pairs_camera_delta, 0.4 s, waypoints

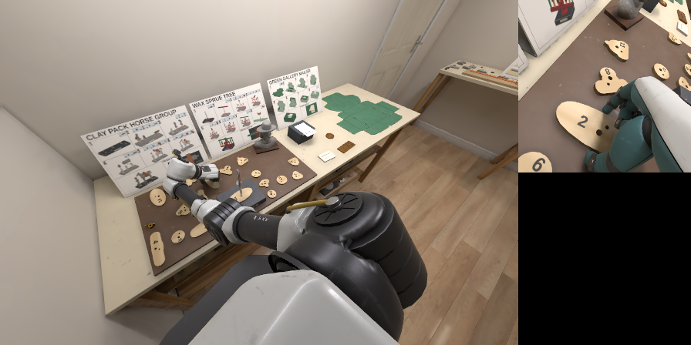R -235 31 846, -10 52 85, 82 -44 37, 37, tips 14 9 124, 15 80 126, 6 43 74, -10 40 66, -22 39 60. Base. Head -45 50. Camera 695, 0 -64 -77

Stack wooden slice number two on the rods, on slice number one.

position x=+1 y=+3 z=+2 rotation rx=+0.0 ry=+0.3 rz=-0.2 grip=-5 thumb thumb_x=+1 thumb_y=+1 thumb_z=+0 index index_x=+0 index_y=-9 index_z=-1 middle middle_x=+0 middle_y=+0 middle_z=+1 ring ring_x=+0 ring_y=+0 ring_z=+0 little little_x=+0 little_y=+0 little_z=+0 | base forward=+0 left=+0 turn_left=+0.0 | head pan=+0.1 tilt=+0.0
